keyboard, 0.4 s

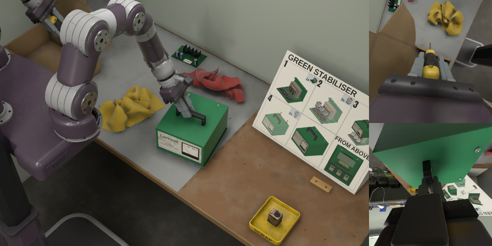R 9 1339 1205, 44 87 -23, 45 1 89, 16. L -428 1214 1473, 50 87 -4, -43 21 -88, 33. Base. Camera 2313, 0 76 65, 100 0 0

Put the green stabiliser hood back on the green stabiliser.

R> f6 x16 L> x33
